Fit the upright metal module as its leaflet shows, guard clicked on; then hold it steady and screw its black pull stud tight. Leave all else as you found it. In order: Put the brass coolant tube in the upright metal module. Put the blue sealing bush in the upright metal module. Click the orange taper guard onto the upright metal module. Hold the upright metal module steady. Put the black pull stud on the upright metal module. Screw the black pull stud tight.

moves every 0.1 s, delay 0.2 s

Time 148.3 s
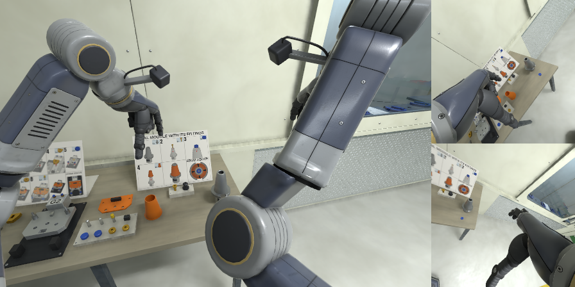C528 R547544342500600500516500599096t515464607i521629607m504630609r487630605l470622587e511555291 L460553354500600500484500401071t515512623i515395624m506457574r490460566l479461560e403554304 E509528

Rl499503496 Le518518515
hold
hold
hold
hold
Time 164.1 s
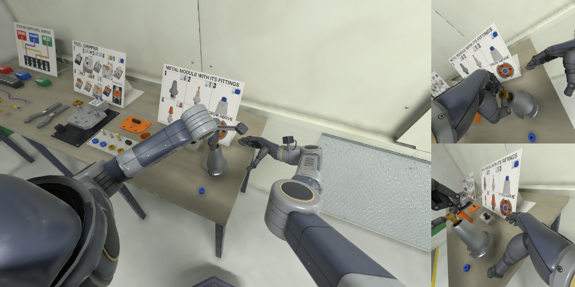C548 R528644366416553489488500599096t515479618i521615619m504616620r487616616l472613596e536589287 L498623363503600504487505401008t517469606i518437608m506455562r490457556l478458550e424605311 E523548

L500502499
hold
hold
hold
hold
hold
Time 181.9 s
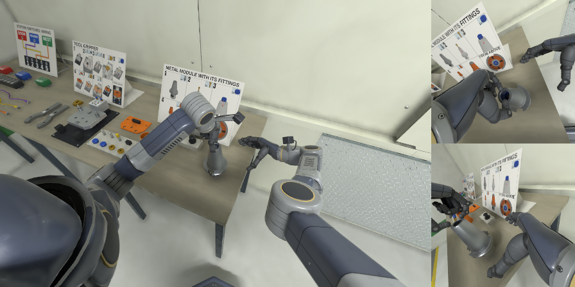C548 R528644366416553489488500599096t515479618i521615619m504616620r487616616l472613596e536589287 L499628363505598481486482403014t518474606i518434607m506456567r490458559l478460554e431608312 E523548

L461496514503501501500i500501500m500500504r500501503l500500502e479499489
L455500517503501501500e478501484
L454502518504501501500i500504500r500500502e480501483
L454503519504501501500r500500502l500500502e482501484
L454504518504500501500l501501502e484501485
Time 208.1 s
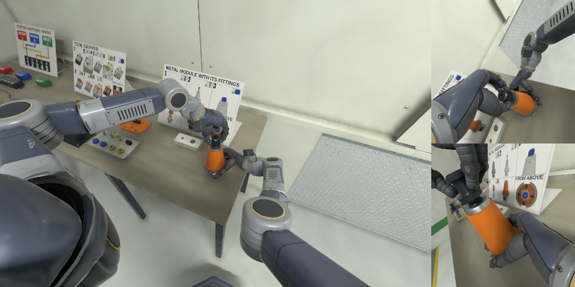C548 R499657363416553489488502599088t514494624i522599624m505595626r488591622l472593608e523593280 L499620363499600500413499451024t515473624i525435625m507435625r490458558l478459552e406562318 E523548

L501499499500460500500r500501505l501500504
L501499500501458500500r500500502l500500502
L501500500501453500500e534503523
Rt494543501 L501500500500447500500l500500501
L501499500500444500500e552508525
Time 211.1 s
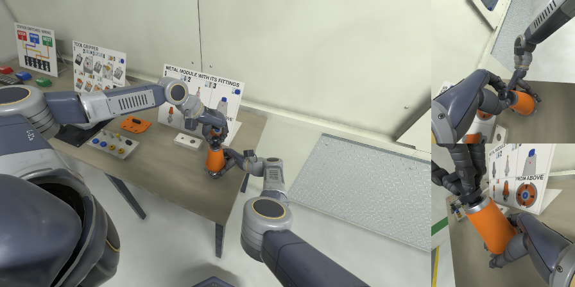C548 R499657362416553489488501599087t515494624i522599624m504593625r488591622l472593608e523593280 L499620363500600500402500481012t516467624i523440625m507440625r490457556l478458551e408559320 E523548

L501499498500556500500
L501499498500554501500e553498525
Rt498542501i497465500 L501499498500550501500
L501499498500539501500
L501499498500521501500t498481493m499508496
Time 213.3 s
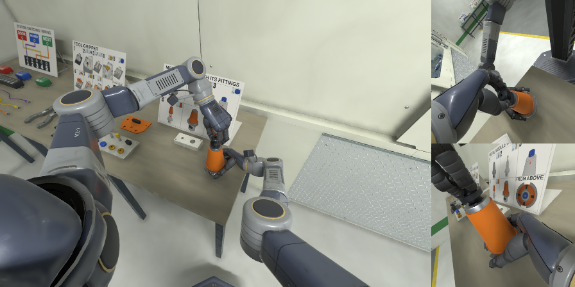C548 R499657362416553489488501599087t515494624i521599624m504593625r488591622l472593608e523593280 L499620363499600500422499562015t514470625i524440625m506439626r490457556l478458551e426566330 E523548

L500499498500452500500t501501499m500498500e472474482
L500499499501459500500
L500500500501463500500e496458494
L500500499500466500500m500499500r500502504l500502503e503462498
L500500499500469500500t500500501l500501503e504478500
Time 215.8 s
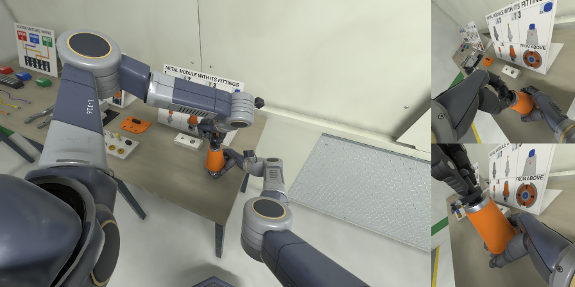C548 R499657362416553489487501599087t515494625i521599624m504593625r488591622l472593608e523594280 L499620363500600500551500414013t516467624i524438625m506439625r490460563l479461557e441538333 E523548

L500499500500548499500m500510496r500500497l500500498e450520480
L501499500500543499500l500500498e458517480
L501499500499540499500i499509497r500499497l500499498
L501499499499538500500t499484495i499508498m500508497
L501499499500535500500t500482494i499509497m500509496l500499499
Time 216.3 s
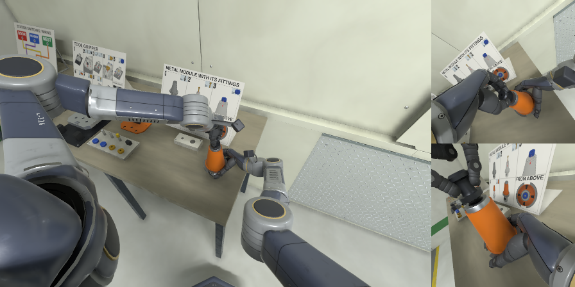C548 R499657363416553489488501599087t515494625i521599624m504593625r488591622l472593608e524594280 L499620363499600500462500408013t516467624i523439625m506439625r490460559l479460553e415546323 E523548

L501499500500532499500i498508497r499499499l500499499
L501499500500531499500t500487496i499505498m500507497e494517498
L501499500500533500500t500485495i499505498r499499499l500499499
L502499499500536500500t500483495i499507498m500508497r500498499e503533506
L502499499500538500500t499481493i499508497m500509496
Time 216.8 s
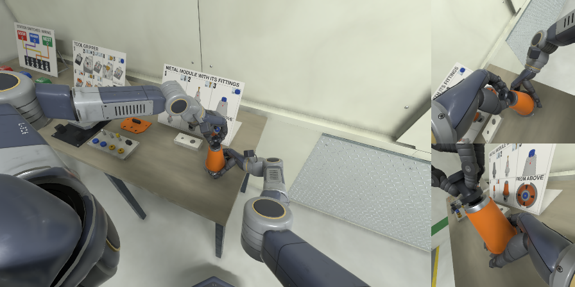C548 R499657363416553489488501599087t515494624i521599624m504593625r488591622l472593608e524594280 L499620363500600500414500449013t515467624i524439625m506439625r490458557l478459551e408550319 E523548

L502499499500543500500e521527515
L502499499500550501500
L502499498500555501500m499509496e542510525
L502499498500556500500
L502499498500553501500e554496524
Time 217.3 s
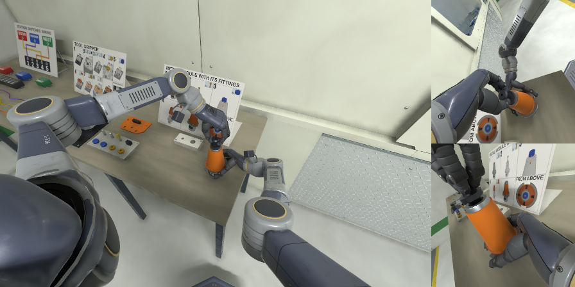C548 R499657363416553489488501599087t515494624i521599624m504593625r488591622l472593608e524594280 L499620363500600500401500513013t516467624i524439625m507439625r490457556l478458551e415566324 E523548

L502499498499548501500
L502498497499533501500
L502498497500514501500e518506504
hold
L501498497500494502500t499488497i499505499m500505498e498509498
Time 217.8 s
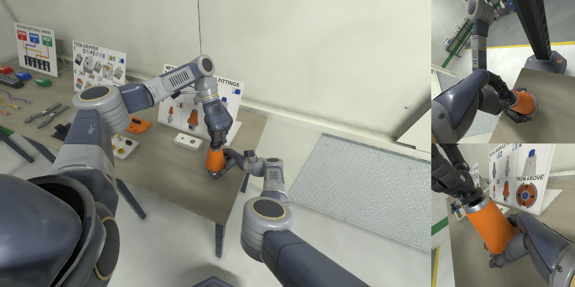C548 R499657362416553489488501599087t515494624i521599624m504593625r488591622l472593608e523594280 L499620363501600500452501588012t516467624i524439625m506440625r490457556l478458551e438565334 E523548

L501498497500477502500t500498500i500501500m500501500
L501499497500461501500t500501500i500499500m500499500
L501499498500451501500t501502500i500497500m500497500e456512481
L500499498500446501500t502502499i500496500m500496500e453507476
L499499498500444500500
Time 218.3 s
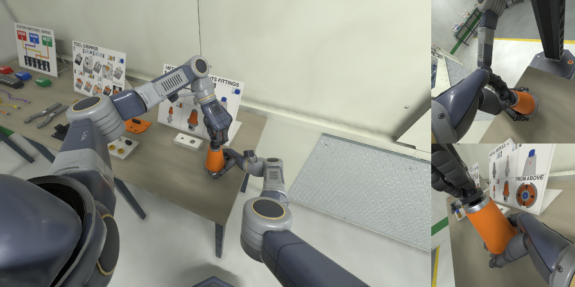C548 R499657362416553489487501599087t515494624i521599624m504593625r488591622l472593608e523593280 L499620363500600500431500572015t514470625i525439625m506440625r490457556l478458551e430571331 E523548

L499500498500447500500i500499500e462496476
L500500498500453500500
L501500498500458500500i500501500
Rm503492500 L501500499500462500500i499500500m500499500r500502502l500501502e489472495
L500500499500464500500
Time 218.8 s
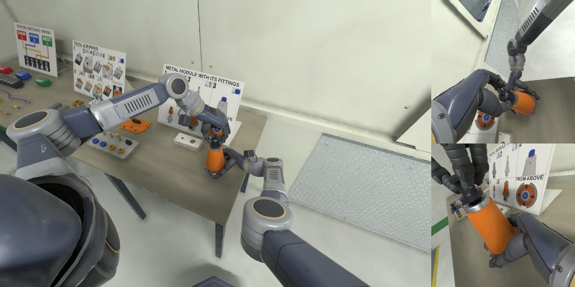C548 R499657363416553489488501599087t515494625i521599624m504593625r488591622l472593608e523593280 L499619363499600500401499483021t516472624i524436625m506436625r490457556l478458551e409570319 E523548

L500500498500465500500i500499500m500499500r500501502
L500500498500464500500m500499500r500500502l500500502
Re502502500 L501499499500462500500t499501500i500499500r500502503e515494512
L501499500501460500500r500501506l501502503
L501499500501455500500i500499500l501502504e531503521
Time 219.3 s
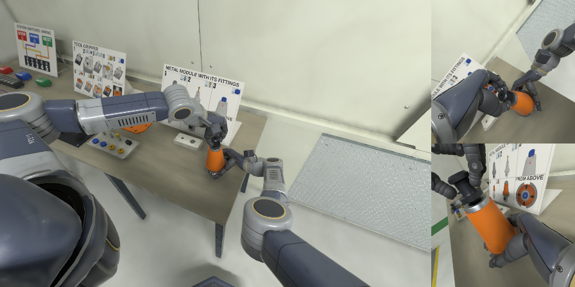C548 R499657363416553489488501599087t515494624i521599624m505593626r488591622l472593608e523594280 L499620363499600499435499424022t516472624i524435625m506435625r490458558l478459553e407559319 E523548

L500500500500449500500r500500504e543503526
L500500500500445500500r500500502
L500499500500444501500i500499500r500500502l500500503e556509523
L500500499499444501500t500497500i500503500m500505500e554504518
L500501497499444501500e553487514
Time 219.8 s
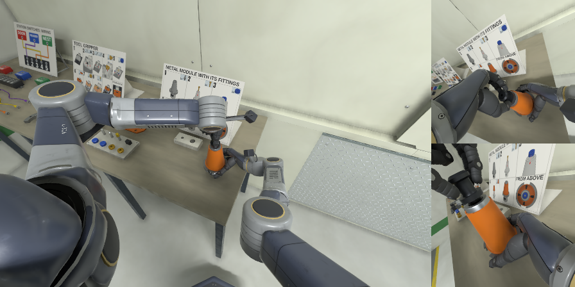C548 R499656363416553489488501599087t516494624i522599624m505593626r488591622l472593608e523593280 L499619363501600500517500401023t515473624i524434625m506434625r490460565l479461557e425560330 E523548

Re502501500 L500501497499447501500e549474509
L500499499499452501500t500497501i500503501e542472504
L500498499499466501500i500503501m501500500e529482501
L500498499500485500500t500497500i500504500m500499500
Lt501496499i499502499m500503499
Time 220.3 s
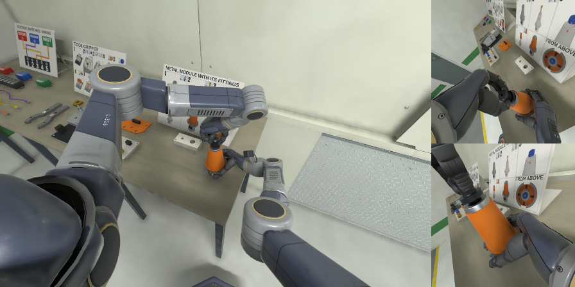C548 R499657362416553489488501599087t516494624i522599624m505593626r488591622l472593608e523593280 L499620363500600500592500460017t515470624i524437625m506438625r490460566l478461560e450553336 E523548

Lt502489496i499505498m499508497r500500498l501499498
Lt502486495i498506497r500500497
L500499499499511500500l501499497e499485498
L500499499500529500500t502486496i499507498m500507498r500500497l501500497e490475496
L500499499500543500500t501487496i499508498r500500497
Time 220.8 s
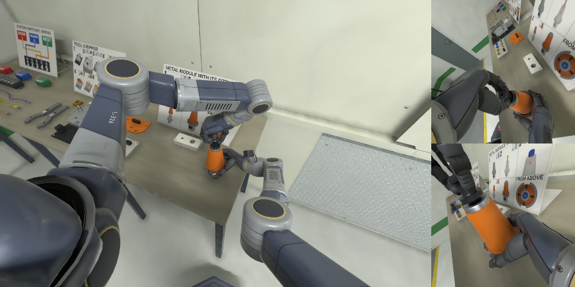C548 R499657362416553489488501599087t515494624i522599624m505593626r488591622l472593608e523593280 L499620363500600500596500472014t515468624i524439625m506439625r490460564l479460558e453552336 E523548

L499499499500551500500l500500498
L500499500500554500500t499486496m500507497r500500497l500500498
L500499500500555499500l500500498e453490486
L500499499499555499500t499483494i498508497r500499497l500499498e448498482
L501499499500553500500m500507497l500499498e444515480
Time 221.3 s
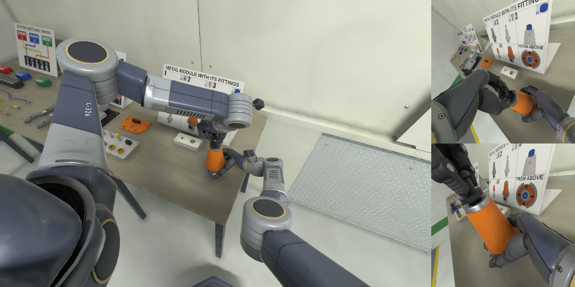C548 R499657362416553489488501599087t515494624i522599624m505593626r488591622l472593608e523593280 L499620363499600500548500412013t516468624i524439625m506440625r490460561l479460555e439542333 E523548

L501499499500548499500t500481493i498509497m500508496r500499498l500499498
L501499499500541499500
L501499499500536499500t499482494r499499499l500499499
L501499499499533499500i499510497r499499499l500499499e481507488
L501499499500532500500e486514492
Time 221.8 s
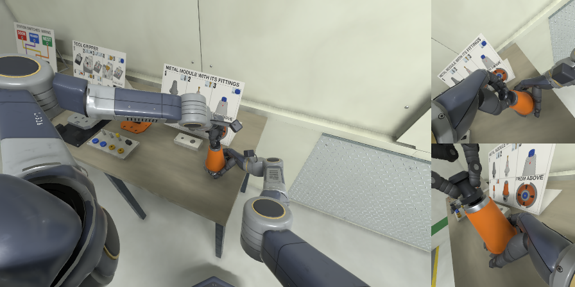C548 R499657362416553489488501599087t515494624i522599624m505593626r488591622l472593608e523593280 L499620363499600500458500409012t516467624i523439625m506440625r490459557l479459552e415545323 E523548

L501499499500532500500
L501499499500532500500
L501499499500533500500e498524501
L501499499500535500500
L501499499500536500500
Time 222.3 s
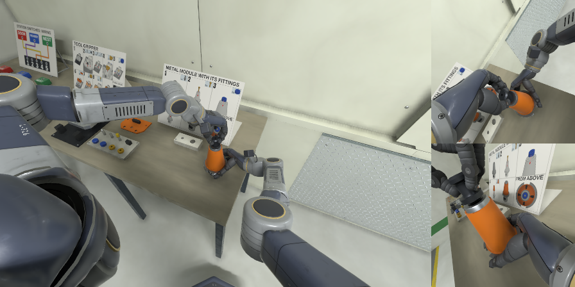C548 R499657362416553489488501599087t515494624i522599624m505593626r488591622l472593608e523593280 L499620363500600500417500444012t515467624i524440625m506440625r490458556l478458551e407552319 E523548

L501499499500541500500e518524513
L501499499500549501500
L501499498500555501500e543509526
L501499498500556501500
L501499498500553501500e553495524
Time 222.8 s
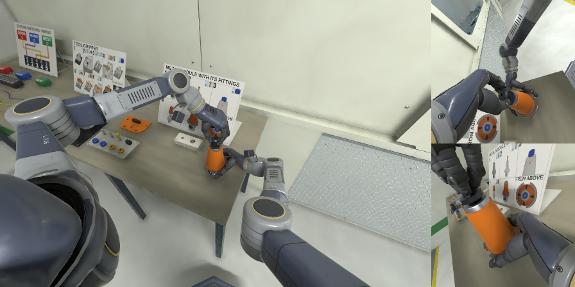C548 R499656363416553489488501599087t515494624i522599624m505593626r488591622l472593608e523593280 L499620363500600500402500521012t515468624i524440625m506440625r490458556l478458551e415565324 E523548

L501499498500548501500t499482494i498508497m500508497r500499499
L501499498500523501500t499491498i499504499m500504499r500499500
L501499498500487501500t500501500i500499500m500499500r500501500
L500499498500461502500t500501500i500498500m500498500r500501500e464503487
L500499498500449502500t500502500i500497500m500497500e452500479
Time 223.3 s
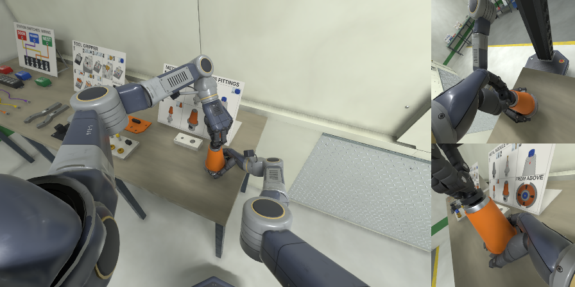C548 R499657362416553489488501599087t516494624i522599624m505593626r488591622l472593608e522593280 L499620363501600500449501586013t515468624i524440625m506440625r490457556l478458551e436565333 E523548

L500500498500445501500t501502500i500496500m500496500e452496476
L500499498500444500500i500497500
L500499498500449500500t501501499e467480479
L500500499501457500500e480465486
L499500499501462500500
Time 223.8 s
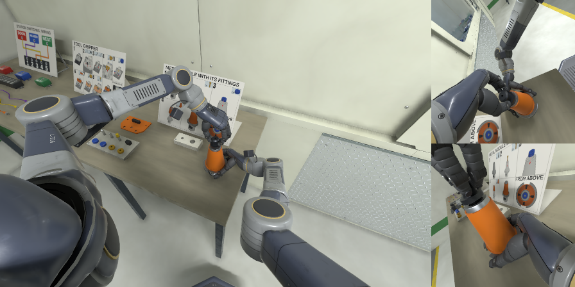C548 R499657362416553489488501599087t516494624i522599624m505593626r488591622l472593608e523593280 L499620363500600500403500523021t514472625i524436625m506436625r490459556l478458551e413564323 E523548

L499500499500465500500
L500500498500468500500t500499500i500499500m500499500r500500503l500501501e506469500
L501500498500470500500r500501503l501502505e505488502
L501500498500470500500t500500501r500501507l500501504e506501505
L500500499500467500500i500499500m500499500l501503504
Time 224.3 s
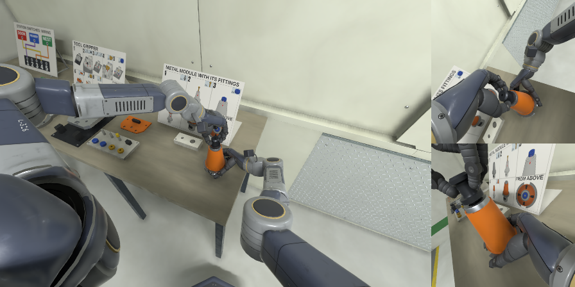C548 R499657363416553489488501599087t515494624i522599624m505593626r488591622l472593608e523593280 L499620363499600500417499445023t515473624i524435625m506435625r490459556l478458551e409545319 E523548

L500499500500464500500l501502503
L501499500501462500500r500500502l501501503
L501499500501456500500r500500502e533504521
L501499500500448500500r500500502
L500499500500445501500r500500502l500500502e551506524
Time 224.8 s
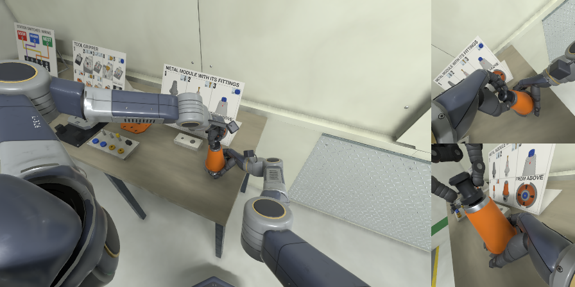C548 R499657363416553489488501599087t516494624i522599624m505593626r488591622l472593608e523594280 L499620363500600500465500406024t515473625i524434625m506434625r490460564l479462557e415547324 E523548

L500500499500444501500t500496500i500503500m500503500
L500500499500444501500t500494500i500504500m500505500e551513516
L500501498499445501500i500505500e550504511
L499500498499449501500t500499500i500505500m500505500e546487505
L500499498499457501500t500498499i500502500m500501500e539477500
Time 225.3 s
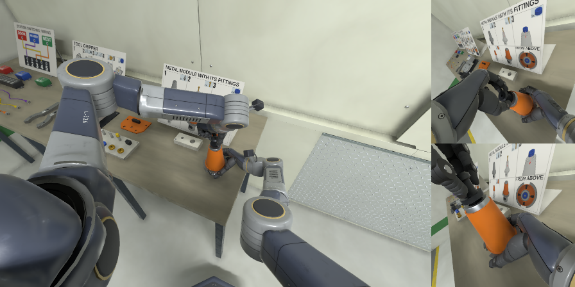C548 R499657362416553489488501599087t515494624i522599624m505593626r488591622l472593608e523593280 L499620363501600501561500421019t515471625i524436625m506436625r490460566l479461560e440552335 E523548

L500498499499488500500t501491497i499502499m500503498r500500499l500500499e520475497
Rt500541501i498465500m501493499 L500499499499524500500t502483495i498505498m500506497r500500497l501500497
L499499499500545500500t503479493i498509497m500510496
L499499499500552500500t501481494r500500497l501499497
L499499500500554500500i499510497r500500497l501499497e458486489
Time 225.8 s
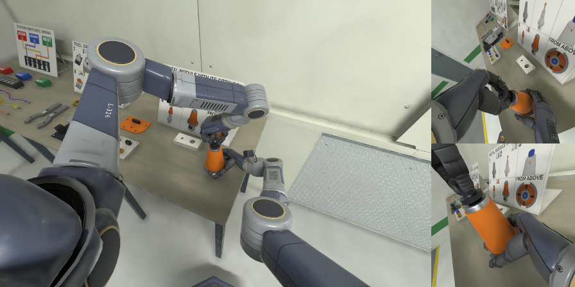C548 R499657362416553489488501599087t516494624i522599624m505593626r488591622l472593608e522593280 L499620363500600500586500449014t516467624i524438625m506438625r490460565l479461559e451542334 E523548

L500499500500555499500e448499486
L500499499500553499500t499481493i499509497m499508496r500500497l500500498e440519484
L500499499500550499500r500500497l500500498
L501499500500545499500e456519481
L501499500500541500500t500482494r500499497l500499498
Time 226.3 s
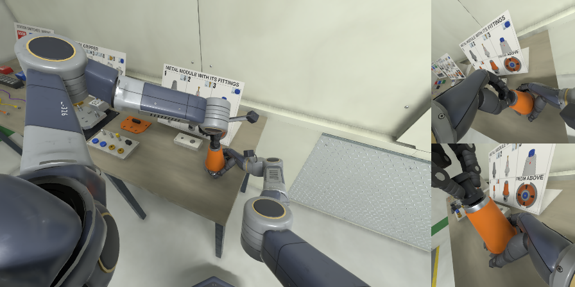C548 R499657363416553489488501599087t516494625i522600624m505593625r488591622l472593608e523593280 L499620363500600500513500401012t516467624i524439625m507439625r490460561l479460555e427541329 E523548

L501499499500539500500
L501499499500536500500
L501499499500533499500
L501499500500531499500i498508497r500499499l500499499
L501499500500531500500e494521499
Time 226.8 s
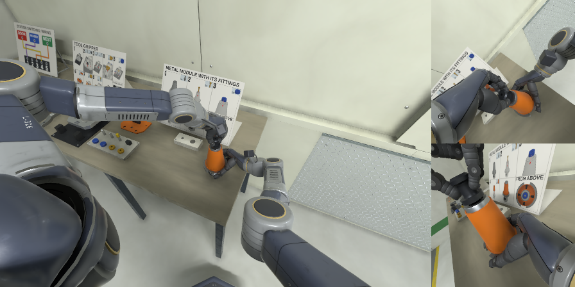C548 R499657362416553489488501599087t516494625i522599624m505593625r488591622l472593608e524594280 L499621363499600500433499426012t516467624i524439625m506439625r490459557l479459552e410545320 E523548

L501499500500533500500
L502499499500536500500t499482493r499499499e504533506
L502499499500538500500
L502499499500544500500
L502499499500552500500e536518523
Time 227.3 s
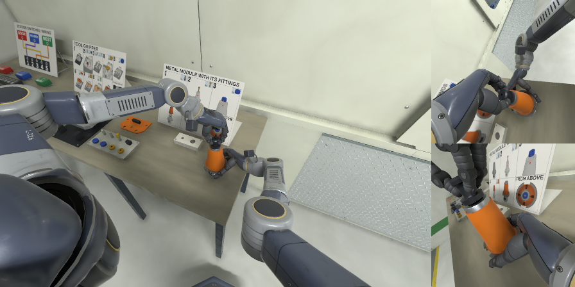C548 R499657363416553489488501599087t516494625i522599624m505593625r488591622l472593608e524594280 L499621363500600500402500478012t516467624i524439625m506439625r490458556l478458551e408558320 E523548

L502499499500556501500
Rt499541501i499464500 L502499498500556501500e554500527
L502499498500551501500
L502498498500544501500t498482494r500499500
L502498497499527501500e532494509
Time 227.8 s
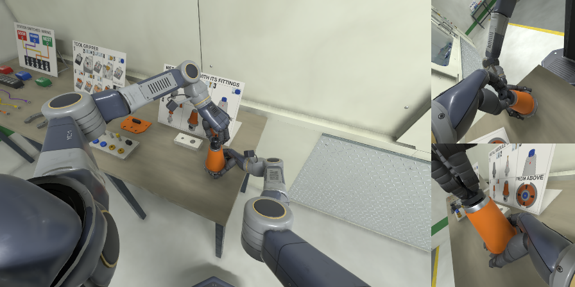C548 R499657362416553489488501599087t516494625i522599624m505593625r488591622l472593608e524594280 L499621363501600500424500565012t516467624i524439625m506440625r490458556l478458551e427566330 E523548

hold
hold
hold
L500499499500500500500t497481493m500507497
hold
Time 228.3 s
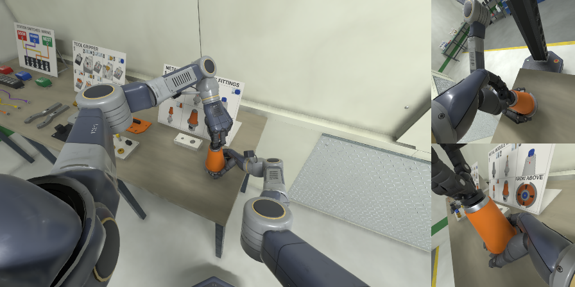C548 R499657362416553489488501599087t516494625i523599624m505593625r488591622l472593608e523594280 L499621363501600500457501590012t516467624i524439625m506440624r490457556l478458551e439564334 E523548

L501499498
Lt497483494
hold
L501499498501501502500e506505502
Le506511501
